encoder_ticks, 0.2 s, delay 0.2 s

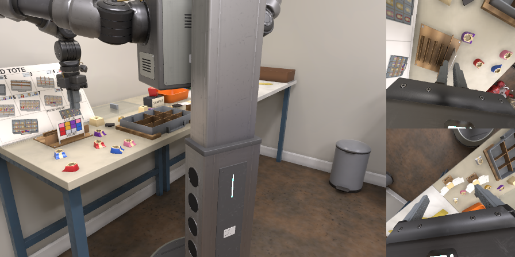R joints -26 135 29 125 -61 29 154, 411 -387 316, 0 0 -100, 0 100 0, 110. L joints 110 55 -125 133 -69 -4 -72, 380 352 134, 0 0 -100, -83 -55 0, 13. Torso joints 753. Base. Camera -782 494 425, 82 -47 -33, -50 -87 1
1753,3583,2374,3467,1355,2373,3797,110,3305,2672,626,3564,1265,2007,1227,13,753,0,0,2048

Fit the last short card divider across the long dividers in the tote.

1754,3583,2373,3467,1354,2373,3796,110,3298,2729,604,3527,1263,1993,1034,13,752,0,0,2048
